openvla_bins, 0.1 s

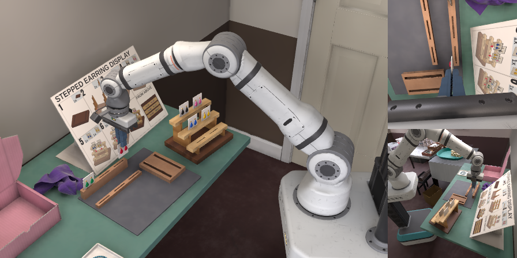R -233 43 1581, 0 80 60, -80 -36 48, 2. Base. Camera 1111, -1 -80 -60

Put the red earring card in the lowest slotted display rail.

142 117 127 127 130 128 0 128 128 128
